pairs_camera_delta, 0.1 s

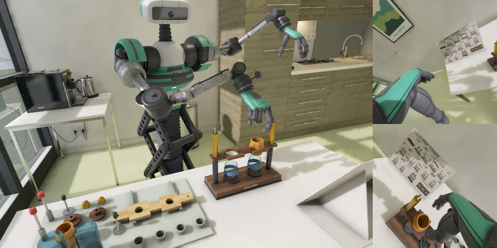R 275 5 794, 5 92 39, 55 30 -78, 60, tips 15 9 124, 24 84 126, 7 85 125, -10 40 66, -22 39 60. L 525 -348 1042, 5 92 38, -61 -28 74, 96, tips 15 12 123, 21 -106 124, 4 -106 125, -13 -107 122, -28 -104 102. Base. Camera 1309, -5 -92 -38

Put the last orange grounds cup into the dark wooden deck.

R: position x=-5 y=-46 z=-21 rotation rx=+0.0 ry=-0.1 rz=+0.1 thumb thumb_x=+0 thumb_y=+0 thumb_z=+0 index index_x=+0 index_y=+1 index_z=+0 middle middle_x=+0 middle_y=+0 middle_z=+0 ring ring_x=+0 ring_y=+0 ring_z=+0 little little_x=+0 little_y=+0 little_z=+0 | L: position x=+0 y=+0 z=+0 | base forward=+0 left=+0 turn_left=+0.0
